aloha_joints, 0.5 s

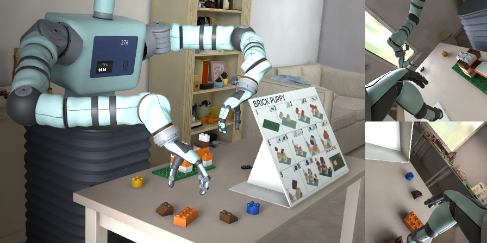R joints 51 51 -45 97 64 -73 56, 579 -195 78, -1 0 -100, 96 28 -1, 69, tips 13 -1 105, 17 80 107, 3 81 105. L joints 89 59 -85 95 137 -56 -36, 499 98 160, 0 0 -100, 4 100 0, 58, tips 13 -4 104, 18 -75 105, 4 -75 105. Torso joints 217. Base. Camera 1219 -1027 467, -61 76 -22, 77 63 5
[1.562, 1.026, -1.484, 1.665, 2.386, -0.985, -0.635, 0.72, 0.013, -0.004, 0.104, 0.018, -0.075, 0.105, 0.004, -0.075, 0.105, 0.891, 0.883, -0.779, 1.692, 1.122, -1.279, 0.971, 0.86, 0.013, -0.001, 0.105, 0.017, 0.080, 0.107, 0.003, 0.081, 0.105, 0.217, 0.000, 0.000, 0.000]

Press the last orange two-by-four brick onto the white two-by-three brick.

[1.562, 1.026, -1.484, 1.666, 2.386, -0.985, -0.635, 0.72, 0.013, -0.004, 0.104, 0.018, -0.075, 0.105, 0.004, -0.076, 0.105, 0.891, 0.863, -0.774, 1.621, 1.072, -1.265, 1.003, 0.89, 0.013, -0.003, 0.105, 0.017, 0.082, 0.106, 0.003, 0.082, 0.105, 0.217, 0.000, 0.000, 0.000]
